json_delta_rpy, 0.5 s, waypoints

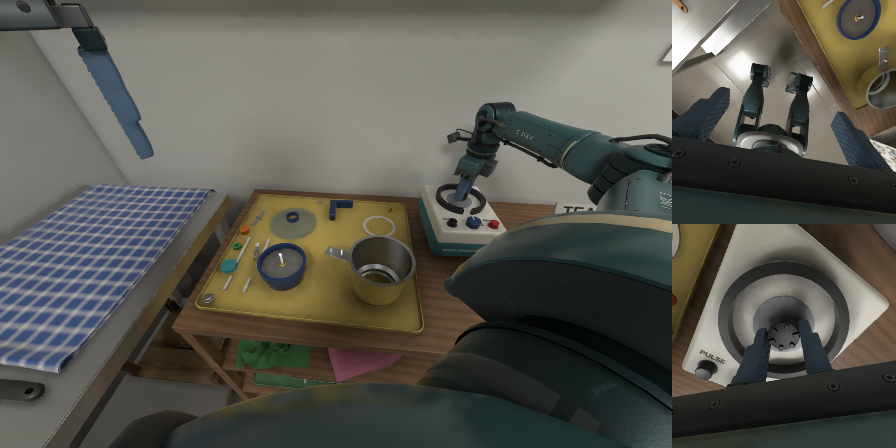R 362 -668 910, 1 0 -100, 14 -99 0, 31. L 351 33 1225, 0 0 -100, 0 -100 0, 110. Base. Head -35 42. Camera 98 -48 1309, 61 -43 -67, -57 -82 0

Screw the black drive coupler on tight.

{"right": {"position": {"x": -0.3, "y": 1.5, "z": -2.0}, "rotation": {"roll": 0.2, "pitch": -0.1, "yaw": -1.5}, "grip": 0.37}, "left": {"position": {"x": -0.2, "y": 0.2, "z": 0.2}}, "base": {"forward": 0.1, "left": 0.1, "turn_left": 0.0}}
